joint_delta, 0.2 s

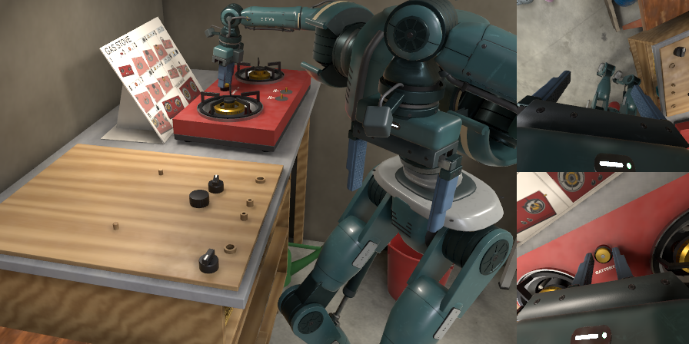R joints 94 130 -93 91 -95 81 16, 109 -710 101, 9 -13 -99, -81 -58 0, 35. L joints 120 70 -89 127 -64 106 -107, 315 272 269, 0 0 -100, 22 -98 0, 110. Torso joints 347. Base. Camera 699 643 586, -41 -78 -48, -89 46 0

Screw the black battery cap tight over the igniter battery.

R496500510503502507502500
